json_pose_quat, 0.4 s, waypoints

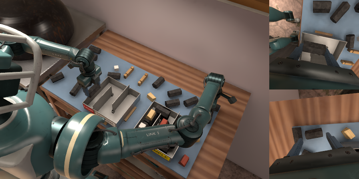R 489 -616 86, -3 -20 -98, -99 12 1, 80. L 395 -46 145, 0 0 -100, 96 -29 0, 70. Base. Camera -118 -409 944, 57 17 -80, 30 -95 1
{"right": {"position": [0.489, -0.616, 0.086], "rotation": [0.079, 0.660, -0.744, 0.065], "gripper": 0.080}, "left": {"position": [0.395, -0.046, 0.145], "rotation": [0.001, -0.804, -0.595, -0.001], "gripper": 0.070}, "base": [0.000, 0.000, 0.000]}

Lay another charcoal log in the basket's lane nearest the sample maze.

{"right": {"position": [0.490, -0.620, 0.080], "rotation": [0.079, 0.659, -0.745, 0.068]}, "left": {"position": [0.394, -0.048, 0.145], "rotation": [0.000, -0.802, -0.597, 0.000], "gripper": 0.065}}
